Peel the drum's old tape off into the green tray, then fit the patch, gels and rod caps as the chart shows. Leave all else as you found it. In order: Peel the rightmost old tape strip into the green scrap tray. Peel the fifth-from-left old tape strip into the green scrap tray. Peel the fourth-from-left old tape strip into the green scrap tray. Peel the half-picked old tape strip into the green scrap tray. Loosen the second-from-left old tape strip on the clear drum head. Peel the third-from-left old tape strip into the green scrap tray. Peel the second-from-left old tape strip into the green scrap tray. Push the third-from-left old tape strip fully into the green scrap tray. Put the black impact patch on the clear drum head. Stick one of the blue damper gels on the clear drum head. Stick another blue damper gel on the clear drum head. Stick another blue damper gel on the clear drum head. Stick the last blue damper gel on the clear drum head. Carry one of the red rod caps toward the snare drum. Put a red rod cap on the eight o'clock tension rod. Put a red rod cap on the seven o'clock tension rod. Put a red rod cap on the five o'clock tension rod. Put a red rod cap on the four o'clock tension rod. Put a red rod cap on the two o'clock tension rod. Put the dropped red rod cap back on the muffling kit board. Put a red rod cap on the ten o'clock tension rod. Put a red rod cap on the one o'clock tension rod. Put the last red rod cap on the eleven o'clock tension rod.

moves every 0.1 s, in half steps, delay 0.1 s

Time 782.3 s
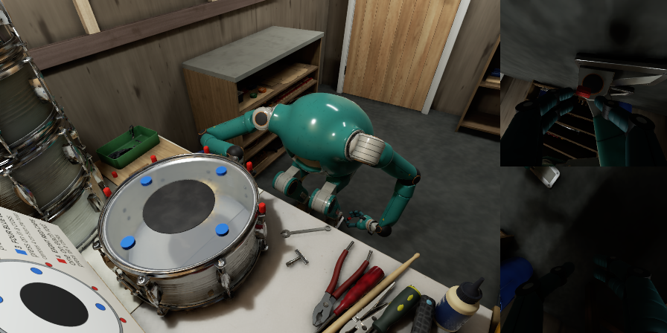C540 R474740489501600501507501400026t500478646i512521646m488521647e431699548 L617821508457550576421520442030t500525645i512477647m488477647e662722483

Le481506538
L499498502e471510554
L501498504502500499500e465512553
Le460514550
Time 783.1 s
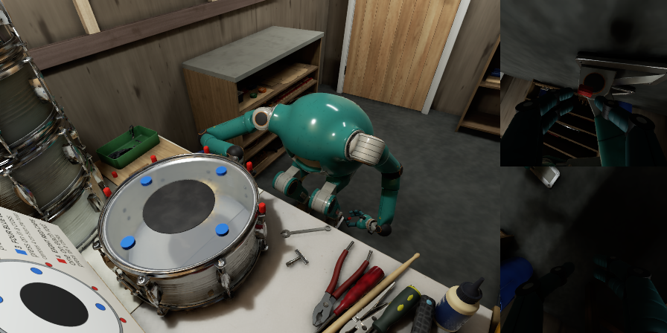C540 R474740489501600501507501400026t500478646i512521646m488521647e431699548 L617821508458550575421520442030t500525645i512477647m488477647e649726500

Le451518526
L501500502501498502500
L502500501499496502500
L504502501
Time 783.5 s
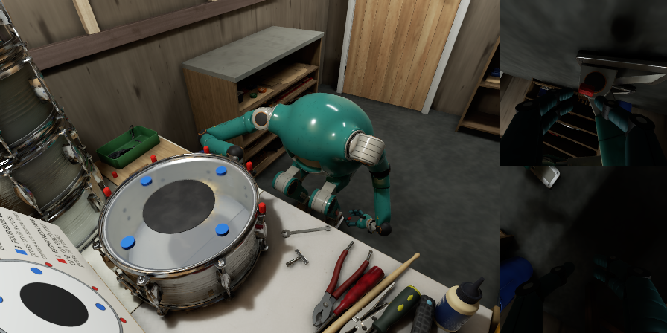C540 R474740489501600501507501400026t500478646i512521646m488521647e431700548 L617821508456550575421519441030t500525645i512477647m488477647e640729506

hold
L500504500
hold
hold
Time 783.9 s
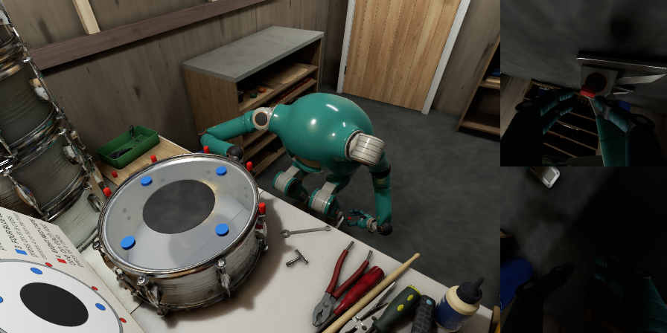C540 R474740489501600501507501400026t500478646i512521646m488521647e431700548 L618821508456550575422519441030t500525645i512477647m488477647e640729506

L499502498
hold
hold
hold
hold
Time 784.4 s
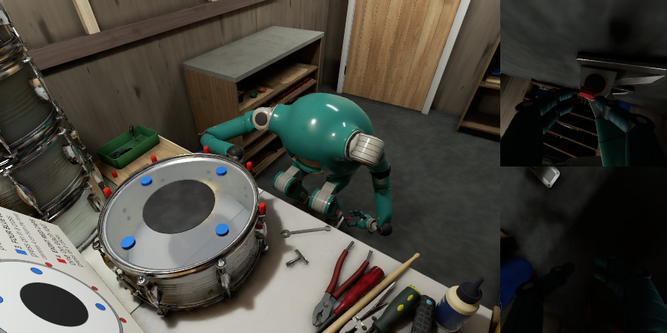C540 R474740489501600501507501400026t500478646i512521646m488521647e431700548 L618822508456550575422519441030t500525645i512477647m488477647e640730505

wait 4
L501498496
L502498493
L503500495
hold
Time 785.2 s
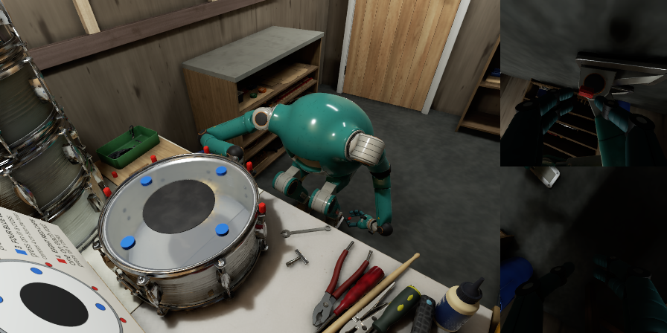C540 R474740489501600501507501400026t500478646i512521646m488521647e431700548 L618822507456550575422519441030t500525645i512477647m488477647e641730505

hold
L501500498t500498500i500502500m500502500
L501502496t500497499i500503499m500503499
L501502498t500497500i500503500m500504500
Lt500490500i500510500m500510500
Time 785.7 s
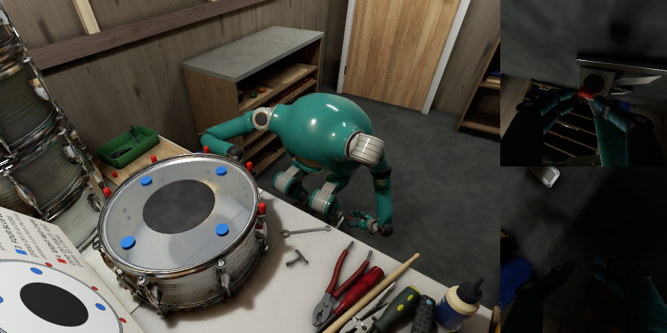C540 R474740489501600501507501400026t500478646i512521646m488521647e431700548 L618822506456550575422519441028t500523645i512478646m488478647e641730504

Lt500499500i500501500m500501500
Lt500496499i500504499m500503499
Lt500501500i500501500m500502500
Lt500496499i500503499m500504499
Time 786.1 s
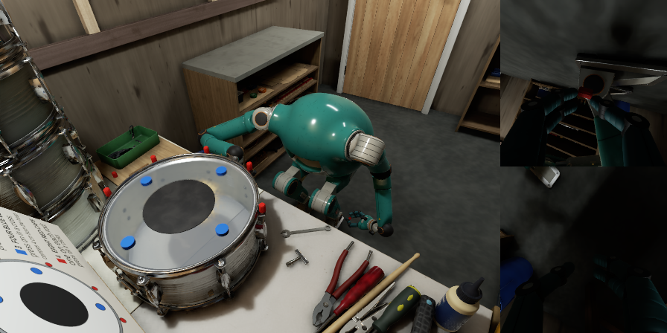C540 R474740489501600501507501400026t500478646i512521646m488521647e431700548 L618822506456550575422519441018t500519645i512483646m488483646e641730504

Lt500496499i500504499m500504499
Li500503499
hold
Li500503499
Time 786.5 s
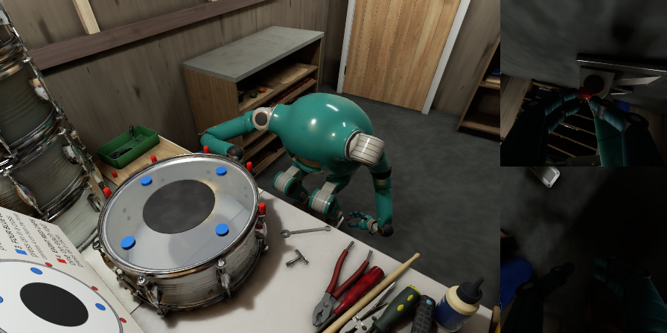C540 R474740489501600501507501400026t500478646i512521646m488521647e431700548 L618822506456550575422519441013t500516645i512484646m488487645e641730504

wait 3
L500494500
L501490498
L501488498
L501488498
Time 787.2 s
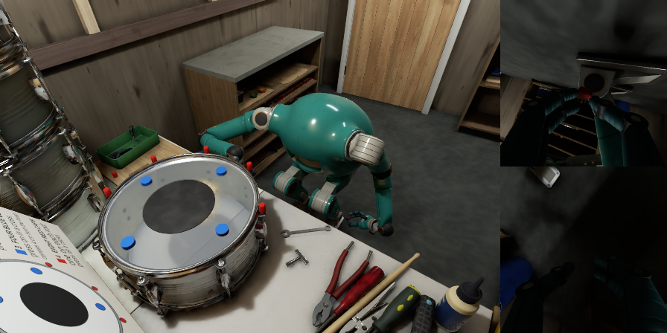C540 R474740489501600501507501400026t500478646i512521646m488521647e431700548 L619821506456550575422519441013t500516644i512484646m488488645e641729505

L504490493
L509492487
L512494482
L511494480
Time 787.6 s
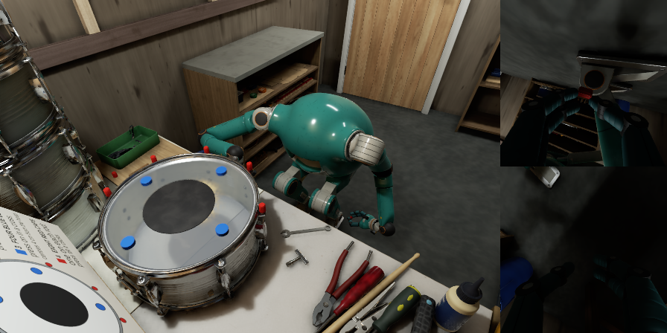C540 R474740489501600501507501400026t500478646i512521646m488521647e431700548 L620819505456550575422519441013t500516644i512484646m488488645e642728505

L509496479
L511496478
L511496480
L509496481
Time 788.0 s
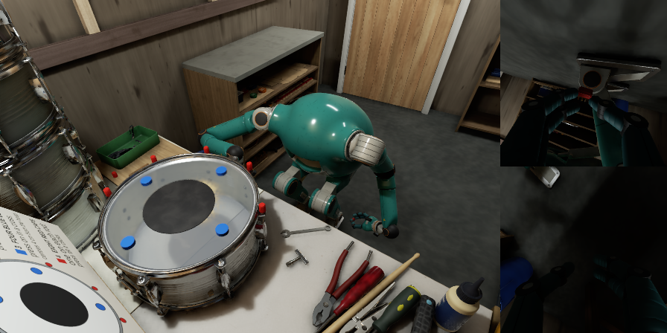C540 R474740489501600501507501400026t500478646i512521646m488521647e431700548 L622817500456550575422519441013t500516644i512484646m488488645e644729502

L505496488
hold
hold
hold
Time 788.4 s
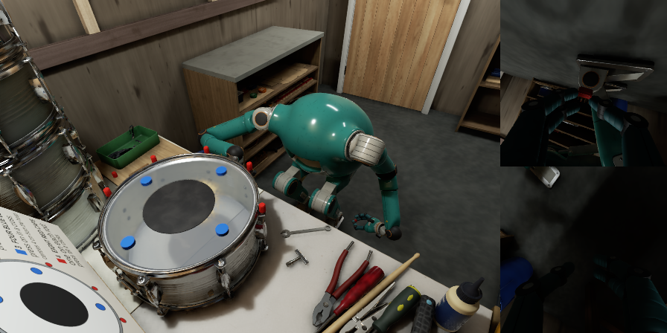C540 R474740489501600501507501400026t500478646i512521646m488521647e431700548 L623817498456550575422519441013t500516644i512484646m488488645e645729501

L506494486494498502500
L514484467490498501500
L519476455487498499500
L521474449485498498500e532476495
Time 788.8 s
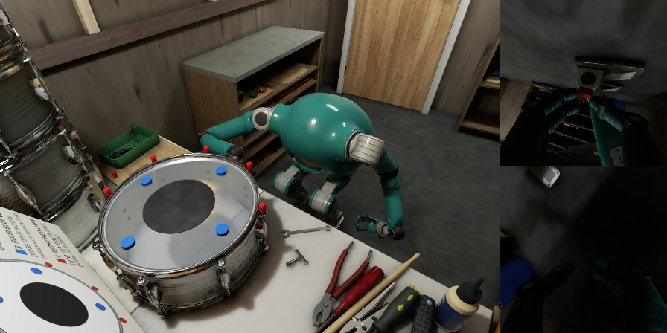C540 R474740489501600501507501400026t500478646i512521646m488521647e431700548 L625814493455553572422516439013t500516644i512484646m488488645e647728501

L522472444483498498500
L522470444484498500500
L520472445484498500500
L520472445483498498500
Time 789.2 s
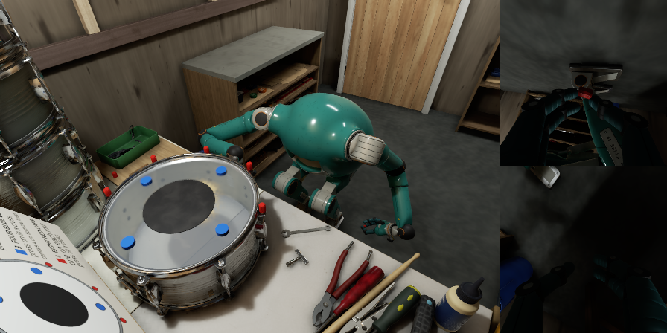C540 R474740489501600501507501400026t500478646i512521646m488521647e431700548 L630807479454563563423507436013t500516644i512484646m488488645e654722500

L518470445483498498500
L516468444481498499500
L508466440480500495500e508490500
L498462434481504491500t500498500e507494496
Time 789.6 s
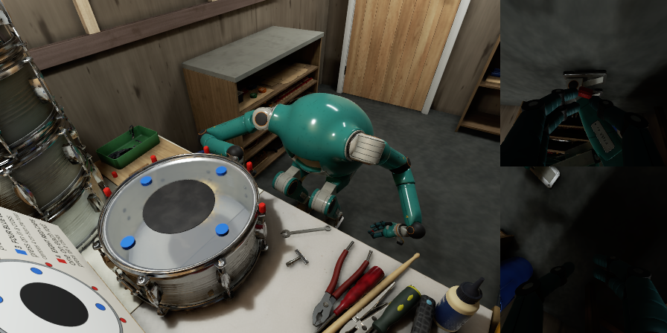C540 R474740489501600501507501400026t500478646i512521646m488521647e431700548 L633801468454571554424501435013t500516644i512484646m488488645e657719499

L488456427477508485500e510494491
L483452422475508484500e511496487
L478450421475508484500i500504499e513498480
L478452419475510484500t500497499e512504474
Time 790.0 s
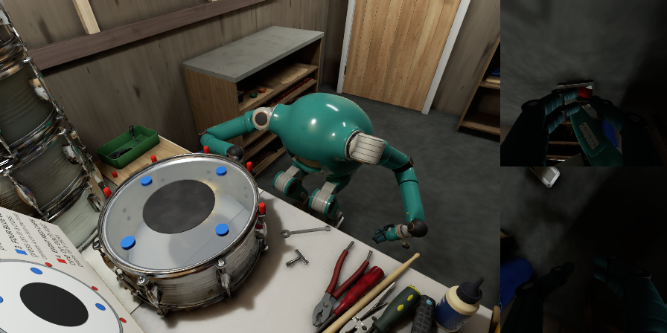C540 R474740489501600501507501400026t500478646i512521646m488521647e431700548 L630791451465583542421497439013t500516645i512484646m488488645e659718498

L478452419473510485500e523494463
L478450419473508487500e533484454
L476452421473508487500e526490451
L477456425474508488500e514502455
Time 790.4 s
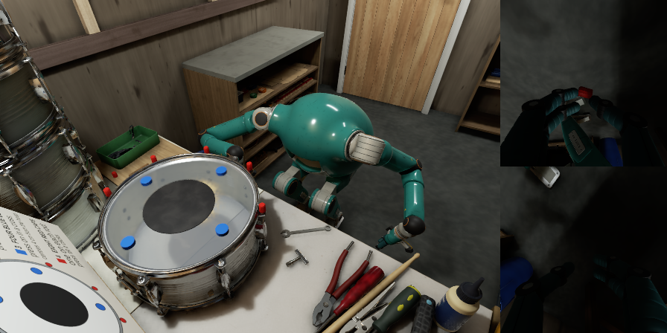C540 R474740489501600501507501400026t500478646i512521646m488521647e431700548 L624779432479595524415494447013t500516645i512484646m488488645e665716487

L484464440479508491500e506506463
L489474460486506494500
L495486481
L498496494498500499500
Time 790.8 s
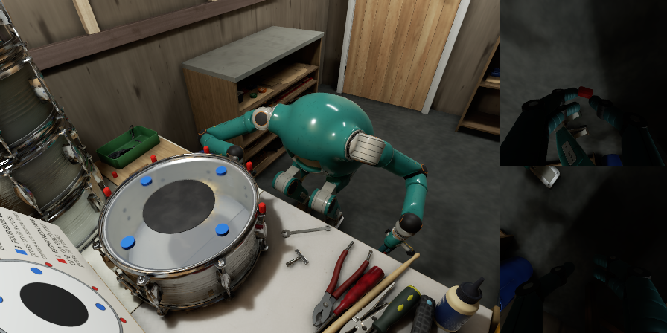C540 R474740489501600501507501400026t500478646i512521646m488521647e431699548 L621773422484598514413493451013t500516645i512484646m488488645e666717480

hold
hold
hold
R500496500 L500498500e506492498
R500490500e500490500 L500492500e513478494
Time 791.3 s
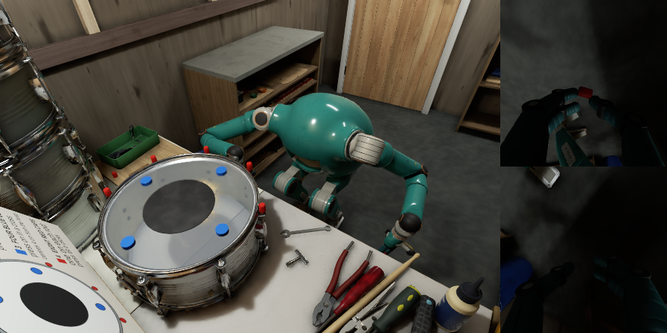C540 R474740489501600501507501400026t500478646i512521646m488521647e431699548 L621773422484598513413493451013t500516645i512484646m488488645e667716480

R500484500e501482502 L500484500e517468493
R501476502e502476501 L500476500e517462493
R500468500e503468503 L500470500e516458491
R500462500e505460503 L499462498498500501500e516452491
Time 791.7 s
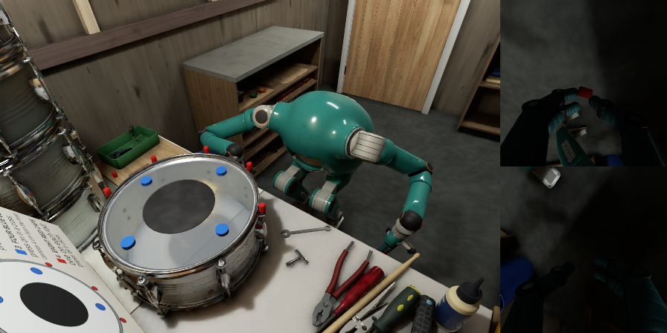C540 R474737489501600501507501400026t500478646i512521646m488521647e432696549 L621770422484598514413493451013t500516645i512484646m488488645e669711479

R500456500e505456505 L499456498e516448491
R500450500e505452505 L499450498e516448489
R500444500498500501500e505448503 L499446498501500502500e518444489
R500450500e505452505 L500452500e514450492
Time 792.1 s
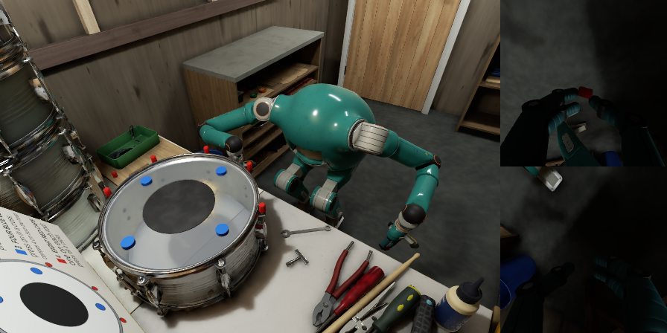C540 R474727489501600501507501400026t500478646i512521646m488521647e433686549 L621760422484598513413492451013t500516645i512484646m488488645e673700476

R500462500e508456506 L500462500e509458495
R500466500e508458508 L500464500e507460496
R500460500e508456506 L499460498e507458494
R500458500e508454506 L498460499e509458493
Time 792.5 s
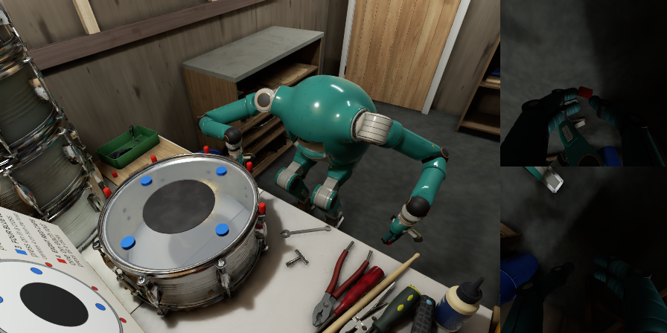C540 R474717489501600500507500400026t500478646i512521646m488521647e434676551 L621751422483598513413492451013t500516645i512484646m488488645e676690475

R500462500e508454506 L498462499e507458496
R500460500e508454506 L500460500498500501500e507456496
R500460500e508456506 L500460500e507458496
R500462500e508458506 L500462500e507460494
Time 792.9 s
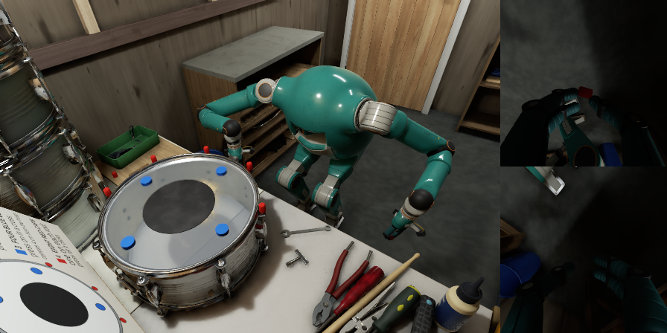C540 R474707489501600500507500400026t500478646i512521646m488521647e436663552 L621741422483598513413491451013t500516645i512484646m488488645e678678473

R500464500e508460506 L500464500e505462495
R498462501e507458504 L500462500e505460495
R498462501e507458504 L499462498e506460492
R500464500e507460504 L500462500e504460493
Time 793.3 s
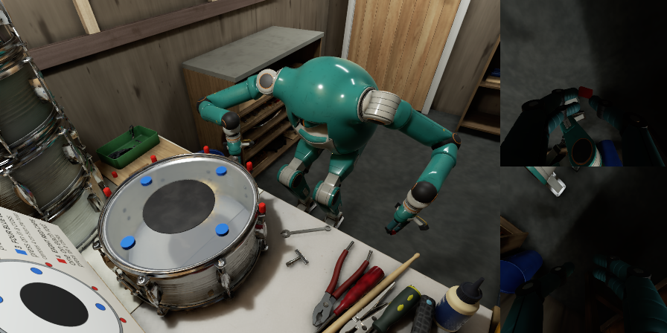C540 R474699489501600500507500400026t500478646i512521646m488521647e438657553 L621733422483598512413491451013t500516645i512484646m488488645e679672472

R500464500e507460504 L500462500e505460495
R500462500e507458502 L500462500e505460495
R500462500e505458503 L500462500e505460495
R500462500e505460503 L500462500e505462495
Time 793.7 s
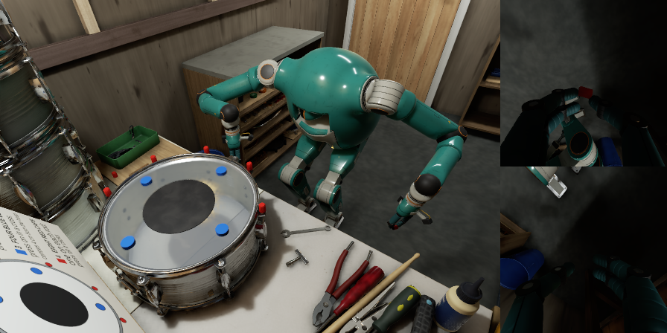C540 R474691489501600501507501400026t500478646i512521646m488521647e439648554 L621725422483598513413492451013t500516645i512484646m488488645e680663471

R500462500e504462501 L500464500e505464495
R500466500e504466501 L499466498e503466495
R500466500e505464503 L499466498e503464495
R500462500e504460501 L500462500e504460493
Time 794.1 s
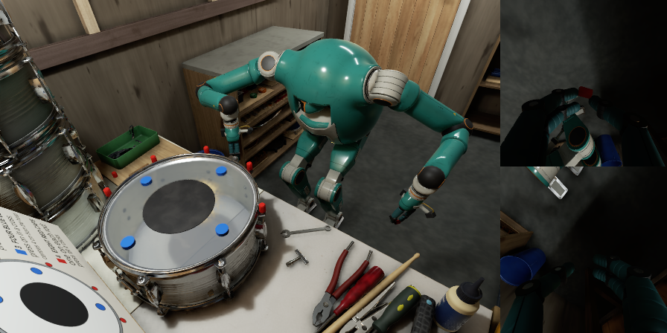C540 R474683489501600501507500400026t500478646i512521646m488521647e440639555 L621717422483598513413492451013t500516645i512484646m488488645e681655470

R500462500e504462501 L500460500e505460495
R500464500e504462501 L500462500e503462495
R500462500e504460501 L500462500e505460495
R499460498e504460501 L500460500e504458493
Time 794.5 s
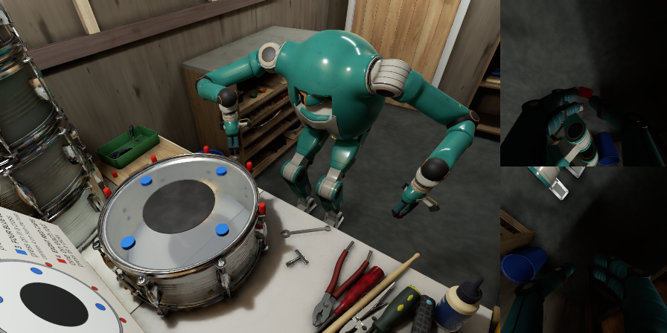C540 R474675489501600501507501400026t500478646i512521646m488521647e441631555 L621708422483598513413491451013t500516645i512484646m488488645e682646469

R500458500e504460501 L500460500e505458495
R500460500e502460501 L500462500e503460495
R500460500e502460501 L499460498e505460495
R500462500e504460501 L499462498e504460493
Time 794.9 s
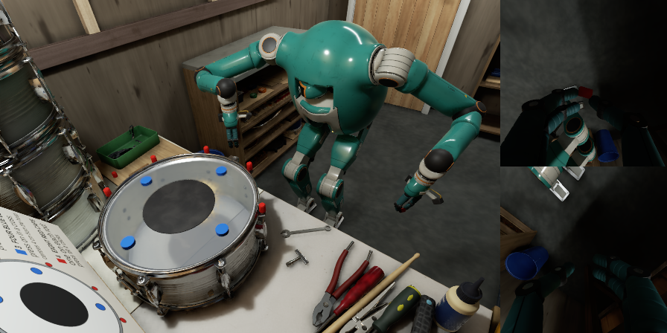C540 R474665489501600501507500400026t500478646i512521646m488521647e442620556 L621699422483598513413492451013t500516645i512484646m488488645e683635468

R500464500e505460503 L500462500e505458495
R500460500e505458503 L500458500e505456495
R500458500e505456503 L500458500e505454495
R500460500e505456505 L500460500e504454493
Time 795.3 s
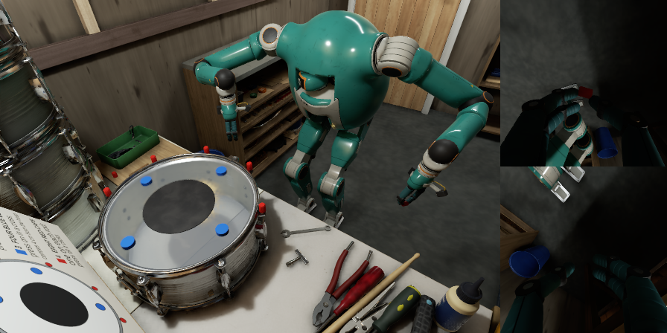C540 R474656489501600500507500400026t500478646i512521646m488521647e443610556 L621690422483598513413492451013t500516645i512484646m488488645e684625466

R500466500e507458504 L500466500e505456495
R500472500e510462506 L501472502e503460495
R500480500e508470506 L501478502e503466495
R501488502e505482505 L500486500e504474493
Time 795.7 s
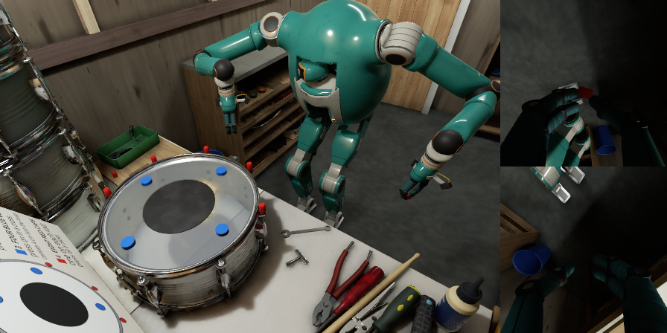C540 R474649489501600501507500400026t500478646i512521646m488521647e444602557 L621683422483598513413492451013t500516645i512484646m488488645e685616465

R501494502502500499500e502494501 L502494501502500499500e504482493
R500498500 Le502490493
hold
hold
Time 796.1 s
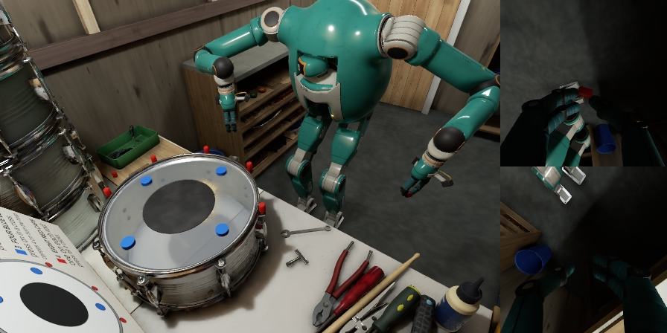C540 R474649489501600502507502400026t500478646i512521646m488521647e445602557 L621682422484598514413493451013t500516645i512484646m488488645e686614464

hold
hold
R496488507500506500500e492478510 L493488496498506499500
R491478519498512501500e487458522 L486474494498514499500
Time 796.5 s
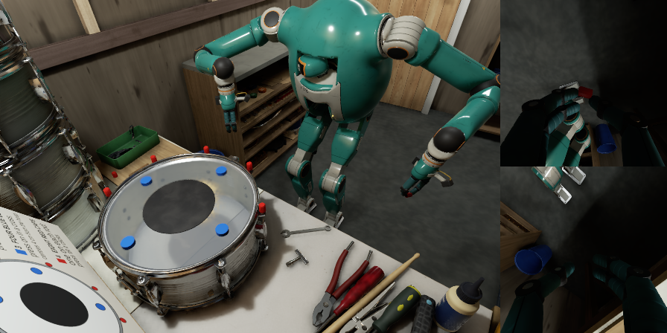C540 R474649489501600502507501400026t500478646i512521646m488521647e445602557 L621682422484598514413493451013t500516645i512484646m488488645e686614464

R486468531498520501500e489456536 L478458489496522499500
R482460540500526500500e492458546 L471446485495526497500
R477452546500530500500 L466438482495530497500
R476448548500532500500 L464436483494534500500
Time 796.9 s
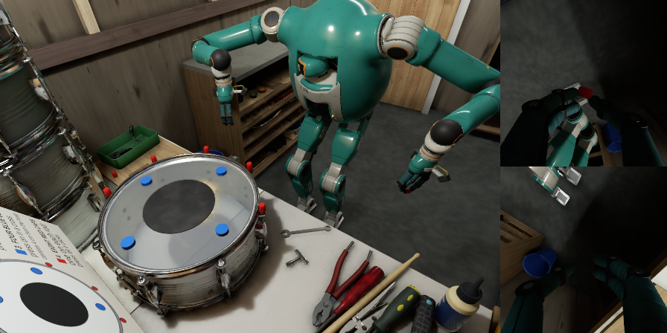C540 R471642495501600501493501400026t500478646i512521646m488521647e443593565 L617673420487598513407493465013t500516645i512484646m488488645e685610457

R476446550500534500500 L462434483494534500500
R476448550498534501500 L465434485494534500500
R474450549498532501500 L463434485494534500500
R472454547501532502500 L463436485494534500500
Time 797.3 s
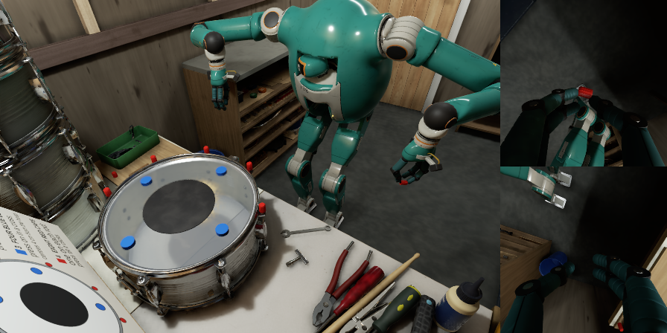C540 R466631506501600499468500405026t500478646i512521646m488521647e443580578 L610659417491599510401492490013t500516645i512484646m488488645e682604444

R472462541501532502500 L460440490494534500500
R476472532500532500500 L459444495494534502500
R476480525498534501500 L456446498494534502500e468476451
R477484523498534501500 L449448504496534501500e462468446
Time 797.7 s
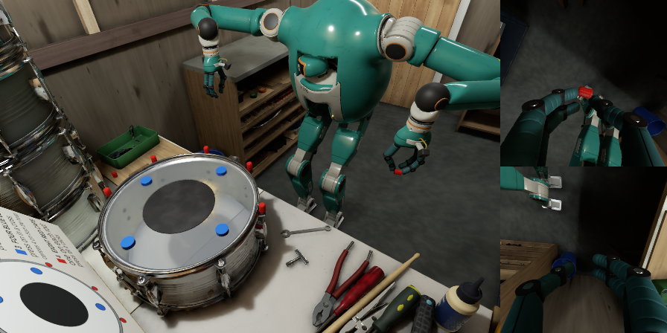C540 R459622516500600499443499418026t500478646i512521646m488521647e449563592 L600645415494600507402493519013t500516645i512484646m488488645e674596430

R475484523498534501500 L441450510499534498500e455444436
R473484522499532502500 L436454516501534498500e447432434
R476488519501528502500 L439460521501532498500e440440442
R480488518500526500500 L442468524501528498500
